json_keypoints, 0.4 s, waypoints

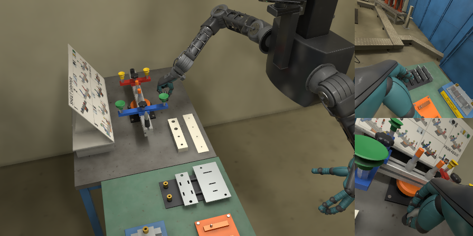R 468 -439 112, -1 0 -100, 90 -44 -1, 8, tips 15 34 124, 24 56 125, 7 60 125, -10 43 56. L 327 542 403, 64 -45 -62, -40 -89 24, 96, tips 15 12 123, 21 -106 124, 4 -106 125, -13 -107 122. Base. Camera 908 959 1202, -26 -71 -65, -93 36 -3
{"right": {"points": [468.6, -439.4, 232.1, 455.2, -432.6, 112.2, 480.7, -445.2, 112.0], "thumb": [15.1, 34.5, 123.6], "index": [24.1, 55.8, 124.5], "middle": [6.5, 60.1, 125.4], "ring": [-9.9, 42.8, 55.6]}, "left": {"points": [250.9, 597.0, 478.2, 303.9, 491.1, 417.1, 350.3, 593.8, 389.4], "thumb": [15.0, 12.0, 123.1], "index": [21.1, -105.7, 124.2], "middle": [4.0, -106.2, 125.3], "ring": [-12.6, -106.9, 121.5]}, "base": [0.0, 0.0, 0.000]}

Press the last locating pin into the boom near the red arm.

{"right": {"points": [467.8, -460.0, 250.4, 457.4, -454.2, 130.5, 475.1, -463.4, 130.2], "thumb": [16.1, 50.5, 117.6], "index": [22.0, 50.9, 122.5], "middle": [5.5, 49.0, 119.4], "ring": [-9.9, 42.8, 55.5]}, "left": {"points": [251.0, 597.0, 478.2, 304.0, 491.1, 417.0, 350.3, 593.8, 389.4]}, "base": [0.0, -0.1, -0.001]}
